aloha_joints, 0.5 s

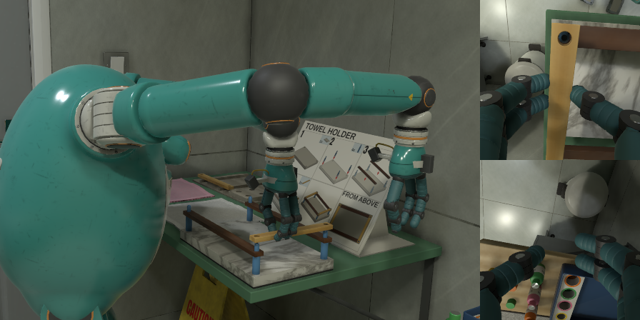R joints 95 75 -85 77 104 -86 -9, 524 -397 178, 1 0 -100, 87 50 1, 29, tips 0 -24 145, 12 23 146, -12 23 146. L joints 101 -3 -70 68 85 -91 16, 346 -212 111, 1 0 -100, -27 96 0, 17, tips 0 17 145, 12 -16 146, -12 -17 146. Torso joints 483. Base. Camera -77 -1309 507, 29 94 -21, 96 -29 3
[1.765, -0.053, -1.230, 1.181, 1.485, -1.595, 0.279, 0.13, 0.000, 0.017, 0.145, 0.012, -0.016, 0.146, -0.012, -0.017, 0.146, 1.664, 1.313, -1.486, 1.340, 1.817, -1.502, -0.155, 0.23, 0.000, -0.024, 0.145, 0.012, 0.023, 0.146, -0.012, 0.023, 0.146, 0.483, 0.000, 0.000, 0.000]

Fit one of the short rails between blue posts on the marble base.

[1.755, -0.055, -1.265, 1.179, 1.487, -1.560, 0.280, 0.02, 0.000, 0.002, 0.138, 0.012, -0.002, 0.141, -0.012, -0.005, 0.142, 1.664, 1.313, -1.485, 1.340, 1.818, -1.501, -0.155, 0.23, 0.000, -0.024, 0.145, 0.012, 0.023, 0.146, -0.012, 0.023, 0.146, 0.483, 0.000, 0.000, 0.000]
